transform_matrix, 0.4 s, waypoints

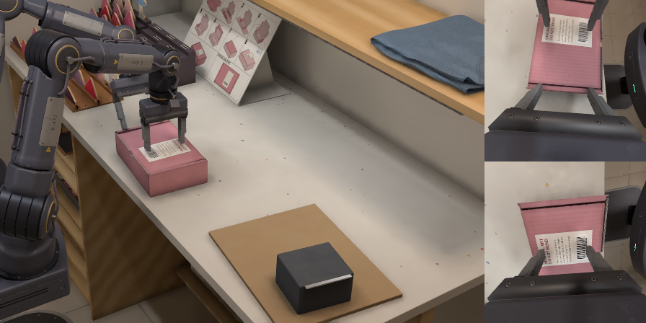R 471 -66 89, -1 0 -100, -100 9 1, 82. L 481 82 78, -4 -52 -85, -100 9 0, 90. Base. Camera -285 -1558 1043, 47 71 -52, 84 -54 2
right matrix: -0.085 -0.996 -0.008 0.471 -0.996 0.085 0.001 -0.066 0.000 0.009 -1.000 0.089; gripper: 0.082
left matrix: -0.075 -0.996 -0.045 0.481 -0.849 0.087 -0.522 0.082 0.524 -0.001 -0.852 0.078; gripper: 0.090
base: 0.000 0.000 0.000

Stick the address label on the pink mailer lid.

right matrix: -0.085 -0.996 -0.006 0.471 -0.996 0.085 0.005 -0.066 -0.004 0.006 -1.000 0.076
left matrix: -0.073 -0.996 -0.047 0.480 -0.854 0.087 -0.513 0.082 0.515 0.003 -0.857 0.071
